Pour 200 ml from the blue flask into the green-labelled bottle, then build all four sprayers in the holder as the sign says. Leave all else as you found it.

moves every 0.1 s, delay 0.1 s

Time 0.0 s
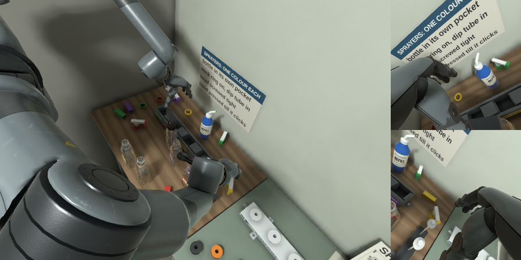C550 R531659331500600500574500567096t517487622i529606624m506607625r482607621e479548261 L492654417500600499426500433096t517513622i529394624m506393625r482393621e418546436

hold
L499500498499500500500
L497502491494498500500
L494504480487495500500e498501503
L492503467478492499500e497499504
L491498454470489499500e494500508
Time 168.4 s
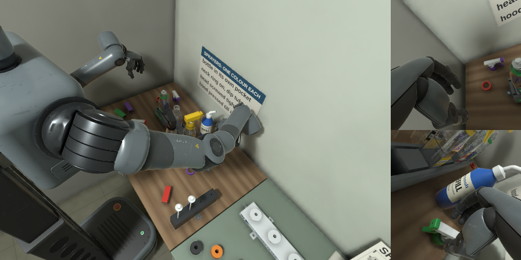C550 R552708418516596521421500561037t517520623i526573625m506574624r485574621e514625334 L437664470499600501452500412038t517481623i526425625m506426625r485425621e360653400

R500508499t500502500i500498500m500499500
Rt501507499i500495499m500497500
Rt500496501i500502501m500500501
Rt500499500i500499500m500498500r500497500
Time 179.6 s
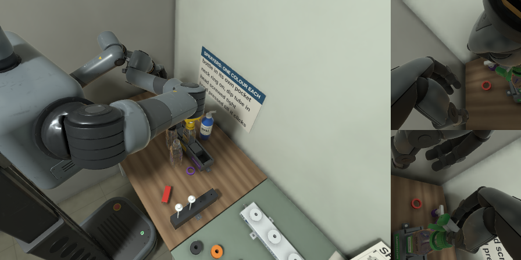C550 R467670461528596498515497599012t517532623i525560624m506561624r487557621e502606364 L437664470499600501452500412038t517481623i526425625m506426625r485425621e360653400

hold
Rt502517495i499490497 L493501497
Rt501507498i500496499m500497499r500499499 L486502494
Rt500499500i500501500m500501500r500501500 L482502493
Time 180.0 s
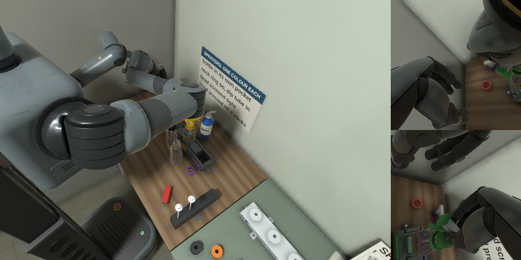C550 R467670461528596498515497599012t517532623i525560624m506561624r487557621e502606364 L436664469499600501452500412038t517481623i526425625m506426625r485425621e359653399

Ri500501500 L482503493
Rt500499500i500502500m500502500r500502500 L482503493
Rt500498500i500502500m500502500r500503500 L482503493
Rt500496500i500505500m500505500r499506500 L482503493
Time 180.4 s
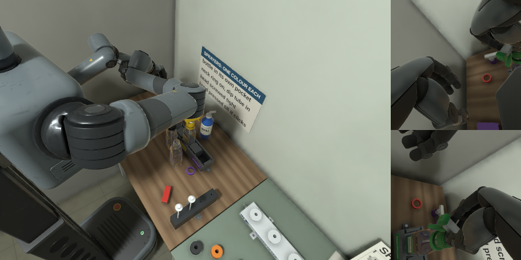C550 R467670461528596498515498599016t517530624i525562625m506562625r486558621e502606364 L428665466499600501452501412038t517481623i526425625m506426625r485425621e353653394

R499500500500500500500t500495500i500505500m500505500r499510500 L482503492
Rm500504500r499509500 L481502492
R500499500i500502500 L481502492
Rr500502500 L483502493
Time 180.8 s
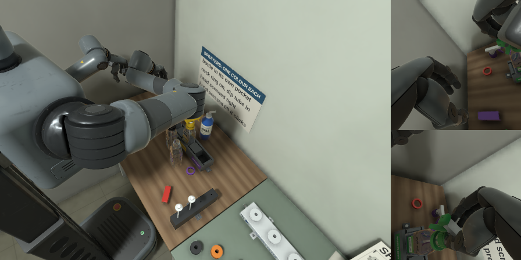C550 R467670461528596498515498599026t517525624i525567625m506568625r486567621e502606364 L420666463499600501452501412038t517481623i526425625m506426625r485425621e346652388

L486502494
L492502497
hold
Rt500501500 L500500500
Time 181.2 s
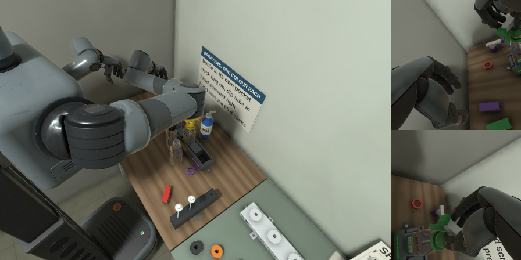C550 R467670461528596498515498599027t517524624i525568625m506568625r485569621e502606364 L414667461499600501452501412038t517481623i526425625m506426625r485425621e342651383

hold
hold
R500499499503502501500t500497500i500503500m500503500r500502500
R501498498506505501500t500492500i501508500m500508500r499507500
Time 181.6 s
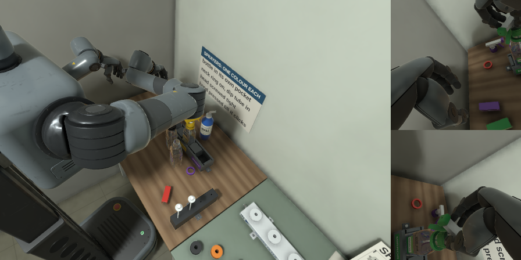C550 R467670461528596498515498599026t517525624i525568625m506568625r485569621e502606364 L414667461499600501452500412038t517481623i526425625m506426625r485425621e342651383

R502497496509506502500m500507500
R502497495510507502500e507505492
R502497495510507502500
R501497496510507503500
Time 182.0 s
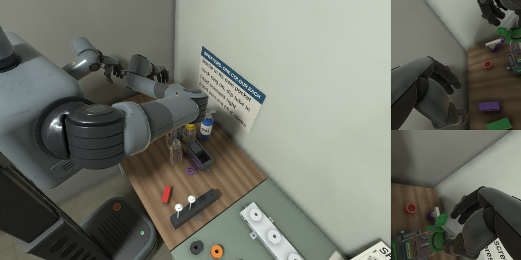C550 R468669460526596507524486596041t517518624i526576625m506576625r485576621e504609361 L414667461499600501452500412038t517481623i526425625m506426625r485425621e342651383

R501498496511506503500
R502498496511506503500
R502498495511506503500
R501497495511506503500
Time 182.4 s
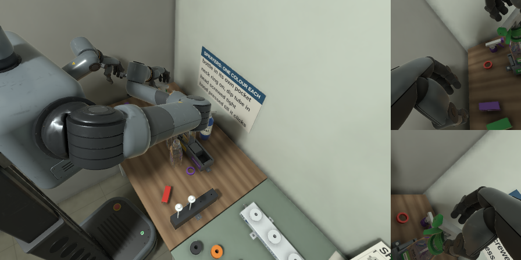C550 R468668459523595520533473590042t517517624i526576625m506576625r485576621e506613357 L414667461499600501452500412038t517481623i526425625m506426625r485425621e342651383

R501498495511505503500
R500499497510504503500
R494499506507500503500
R489500516504496502500e493498508
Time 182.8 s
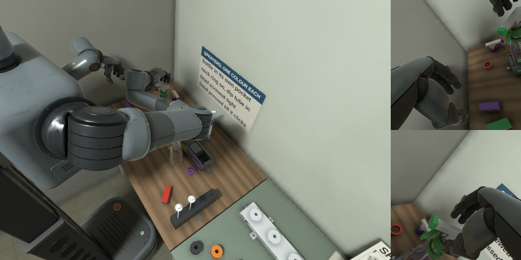C550 R469667457521592534541460582042t517517624i526576625m506576625r485576621e507617353 L414667461499600501452500412038t517481623i526425625m506426625r485425621e342651383

R491500526502493500500 L500500500
R497501532500491500500
R507501532500489500500
R519500528500489500500
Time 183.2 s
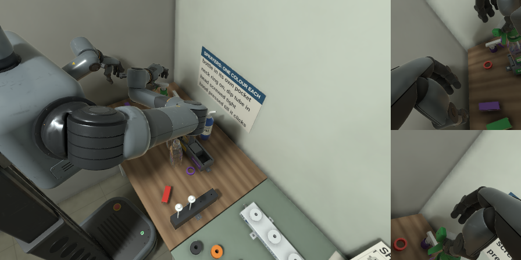C550 R465667467516591539535458584042t517517624i526576625m506576625r485576621e503616358 L414667461499600501452500412038t517481623i526425625m506426625r485425621e342651383

R530500518500489500500e511489498
R535500507501490501500t500501500e518489491
R535500494501489501500
R531500482500489500500t499502500
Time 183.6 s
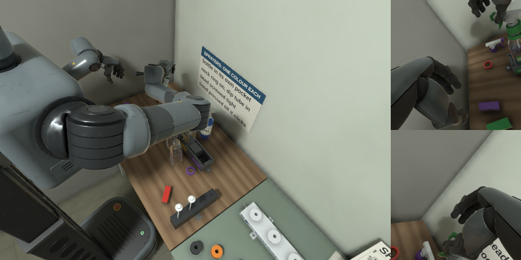C550 R475667476510591541521458588043t517516624i526576625m506576625r485576621e507612357 L414667461499600501452500412038t517481623i526425625m506426625r485425621e342651383

R520501472500489500500
R510501466500490500500
R497501466500490500500t499498500e520496472
R485500470500490500500t500498500e514496479
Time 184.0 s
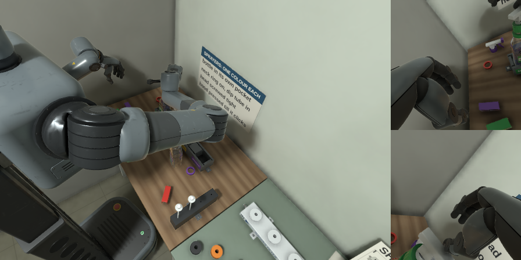C550 R484667465503591542507458591040t517520624i526576625m506576625r485576621e518609345 L415667461499600501452500412038t517481623i526425625m506426625r485425621e342651383

R475501477500490500500e507498488
R470501485500490501500t500497500
R467501496500490501500
R466500507500490500500
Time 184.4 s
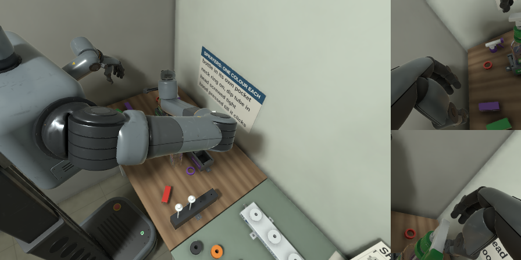C550 R475667455497591542493458590041t516518623i526576625m506576625r485576621e521609339 L415667461499600501452500412038t517481623i526425625m506426625r485425621e342651383

R471500518500491500500t501499500
R478500526499490500500t501500500
R489500531500490500500t501501500
R500500534500490500500
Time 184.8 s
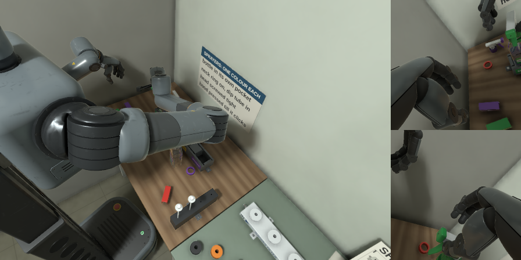C550 R462668462491591541480458589044t517516624i526576625m506576625r485576621e516609348 L414667461499600501452500412038t517481623i526425625m506426625r485425621e342651383

R514501531500490500500t500502500
R524500524500490500500
R532500512500489500500t500502500
R534500501501489501500t500502500
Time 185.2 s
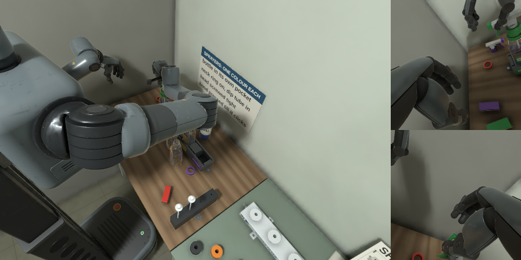C550 R466668475485591539466459585043t517517624i526576625m506576625r485576621e510607357 L414667461499600501452500412038t517481623i526425625m506426625r485425621e342651383

R532497491501491501500
R523494484499493500500t499500500
R511489487496495497500
R500486493492498495500
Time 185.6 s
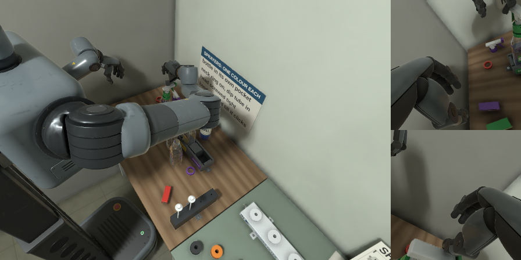C550 R478666472479591536455458579040t518519624i526576625m506576625r485576621e513605354 L415667461499600501452500412038t517481623i526425625m506426625r485425621e342651383

R494488495490499494500t499498500
R492493492489500494500
R492498489489500494500t500499500
R493501488489500493500e490468513
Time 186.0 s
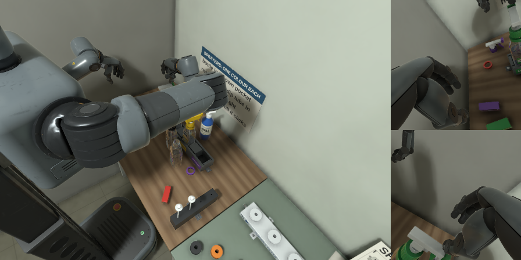C550 R477662468486596524451473583041t517518624i526576625m506576625r485576621e514589359 L414667461499600501452500412038t517481623i526425625m506426625r485425621e342651383

R493502488489500493500
R492503488489500493500t500503500i500497500m500497500r500498500
R493502489490500494500t500505500i500495500m500495500r500495500
R494502491492500495500m500495500
